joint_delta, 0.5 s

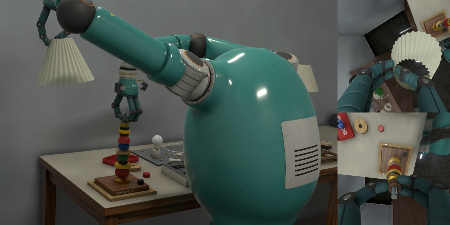R joints 113 14 -78 83 100 -85 -88, 369 149 239, 1 1 -100, -100 0 -1, 14, tips 0 -17 129, 12 14 131, -12 15 131. L joints 133 96 -86 97 -74 115 -100, 391 424 502, 13 17 -98, -61 -76 -22, 0, tips 0 8 145, 12 -7 147, -12 -6 146. Torso joints 473. Base. Camera -885 1181 601, 70 -69 -19, -69 -72 7

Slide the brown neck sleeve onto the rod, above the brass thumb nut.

R498500499502497502501508t500495500i500505500m500505500 Lt500492496i500506497m500505498 B500500500
